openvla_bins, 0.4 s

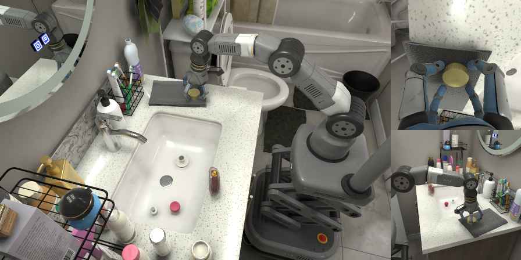R -5 -151 1031, -12 60 79, -64 56 -52, 60, tips 0 -36 123, 36 0 123, 0 37 123, -36 0 123. Camera 898, -3 -63 -78

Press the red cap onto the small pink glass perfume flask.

128 115 101 128 125 124 102 128 131 128 123 128 127 128 123 127 133 128 127
